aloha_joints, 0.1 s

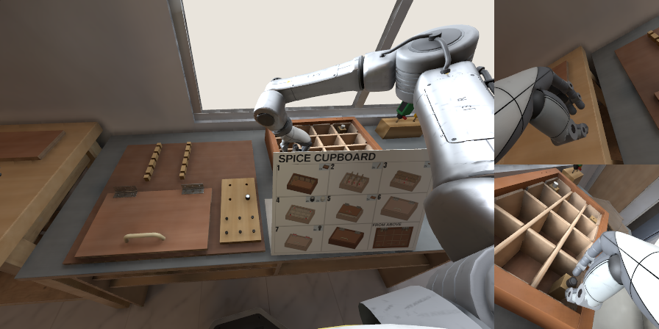R joints 91 54 -102 89 -97 97 -30, 594 -296 95, 0 0 -100, -13 -99 0, 13, tips 15 30 134, 17 71 135, 7 47 71, -11 45 63. L joints 11 79 3 117 66 -77 34, 567 531 222, 0 0 -100, -100 -8 0, 24, tips 15 -30 134, 26 -70 135, 6 -70 136, -11 -44 71. Torso joints 685. Base. Head -13 46. Camera 134 -17 584, 67 -16 -72, -23 -97 0
[0.196, 1.376, 0.057, 2.037, 1.145, -1.336, 0.598, 0.23, 0.015, -0.030, 0.134, 0.026, -0.070, 0.135, 0.006, -0.070, 0.136, -0.011, -0.044, 0.071, 1.590, 0.942, -1.785, 1.559, -1.698, 1.685, -0.531, 0.12, 0.015, 0.030, 0.134, 0.017, 0.071, 0.135, 0.007, 0.047, 0.071, -0.011, 0.045, 0.063, 0.685, 0.000, 0.000, 0.000, -0.228, 0.802]

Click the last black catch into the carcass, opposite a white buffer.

[0.196, 1.377, 0.057, 2.037, 1.145, -1.336, 0.598, 0.23, 0.015, -0.030, 0.134, 0.026, -0.070, 0.136, 0.006, -0.070, 0.136, -0.011, -0.044, 0.071, 1.594, 0.945, -1.784, 1.562, -1.696, 1.689, -0.533, 0.13, 0.015, 0.029, 0.134, 0.017, 0.072, 0.135, 0.006, 0.047, 0.078, -0.011, 0.044, 0.069, 0.685, 0.000, 0.000, 0.000, -0.227, 0.802]
